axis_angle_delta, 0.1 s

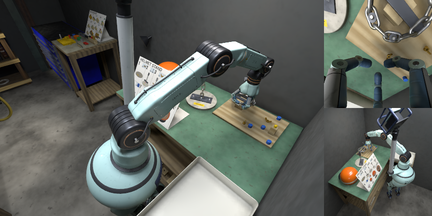R 519 366 123, -7 -3 -100, 83 -55 -4, 30, tips 0 -24 133, 20 11 132, -19 11 133. Base. Camera 144 -386 738, -7 75 -66, 100 9 -1

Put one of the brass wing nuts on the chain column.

position: 1.6 -1.7 -3.3; rotation: -0.16 -0.11 -0.98 1.6; gripper: 3.1; thumb: 0.0 0.0 0.0; index: 0.0 0.0 0.0; middle: 0.0 0.0 0.0
base: 0.0 0.0 0.0
